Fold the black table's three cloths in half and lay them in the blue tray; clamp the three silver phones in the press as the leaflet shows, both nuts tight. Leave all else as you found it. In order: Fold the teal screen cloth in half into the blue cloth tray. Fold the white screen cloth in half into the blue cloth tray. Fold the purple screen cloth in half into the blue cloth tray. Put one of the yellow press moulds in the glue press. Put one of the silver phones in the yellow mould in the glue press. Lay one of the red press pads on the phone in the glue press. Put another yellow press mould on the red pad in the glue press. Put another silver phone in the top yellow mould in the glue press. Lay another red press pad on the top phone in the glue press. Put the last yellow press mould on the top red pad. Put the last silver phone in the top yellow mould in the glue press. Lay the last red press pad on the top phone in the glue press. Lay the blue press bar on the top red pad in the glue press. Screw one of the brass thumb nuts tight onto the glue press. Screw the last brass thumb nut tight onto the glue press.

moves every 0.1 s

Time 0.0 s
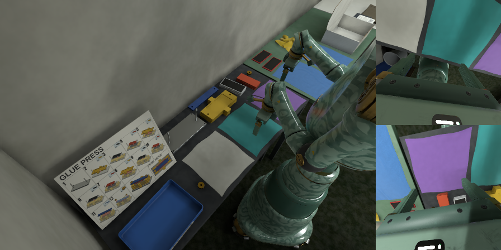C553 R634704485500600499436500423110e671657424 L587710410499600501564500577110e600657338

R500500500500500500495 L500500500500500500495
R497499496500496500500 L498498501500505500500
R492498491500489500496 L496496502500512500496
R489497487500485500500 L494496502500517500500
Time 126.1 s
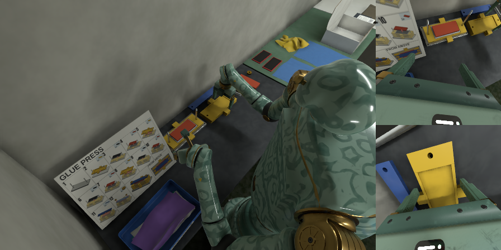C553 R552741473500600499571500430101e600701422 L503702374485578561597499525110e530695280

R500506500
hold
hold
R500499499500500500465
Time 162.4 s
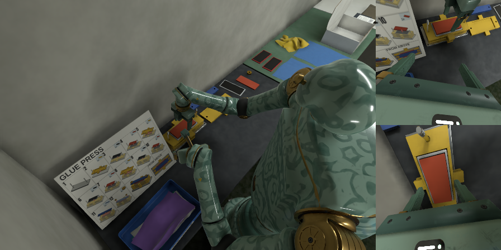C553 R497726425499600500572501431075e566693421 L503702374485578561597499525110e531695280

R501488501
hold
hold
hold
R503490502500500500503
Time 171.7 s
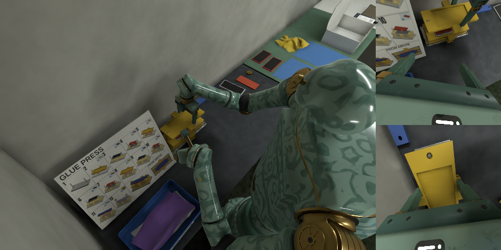C553 R502720430500600500572500431085e569691426 L503702374485578561597499525110e530695280

R500506500
R501508500
R501510500
R501511499
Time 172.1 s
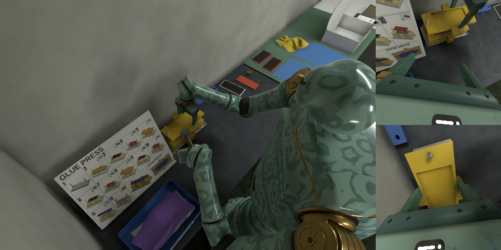C553 R502724430500600500572500431085e569693423 L503702374485578561597499525110e530695280

R500511499
R500511500
R501511500
R501509500
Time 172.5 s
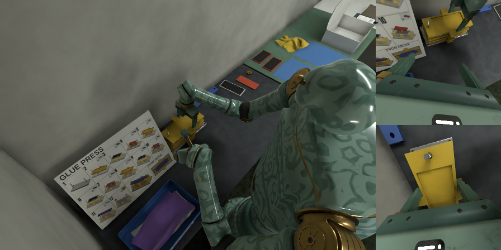C553 R502729430500600500572500431085e570696418 L503702374485578561597499525110e530695280

R500506500
R500503500
hold
hold
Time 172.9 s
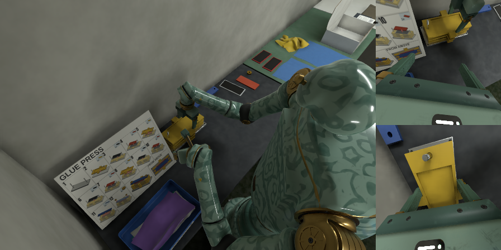C553 R502731430500600500572500431085e570697416 L503701373485578561597499525110e530695280

R500502500500500500516
hold
hold
hold
hold
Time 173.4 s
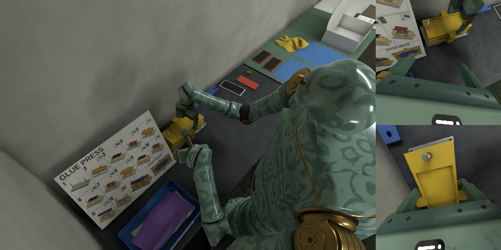C553 R502731430500600500572500431101e570697416 L503702374485578561597499525110e530695280

hold
R500493500
R500481499
R500473499
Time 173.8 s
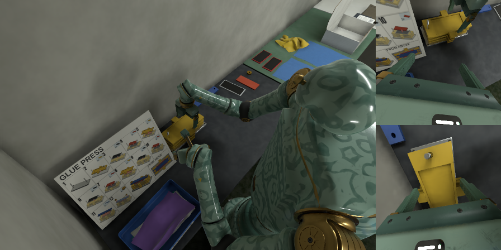C553 R501726430499600500572501431101e569695419 L503702374485578561597499525110e530695280

R500472499
R500479499
R500490499
hold
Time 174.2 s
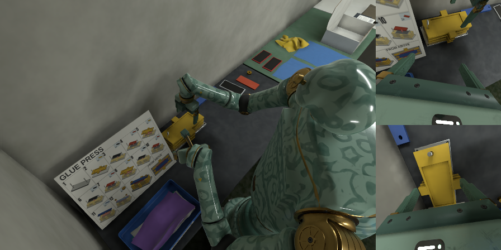C553 R501719430499600500572500431101e568691426 L503702374485578561597499525110e530695280

hold
hold
R503496503500505500500
R506493506500511500497
R509493509500513500500
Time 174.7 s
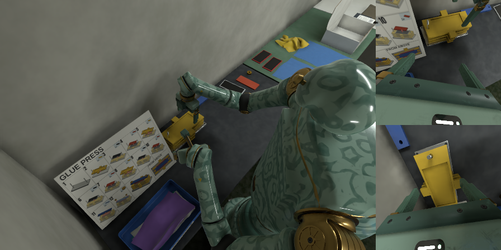C553 R502717431499600500566500425100e569691427 L503702374485578561597499525110e530695280

R512495512500513500497
R516496516500513500500
R519497520500513499500
R522498523500513499500
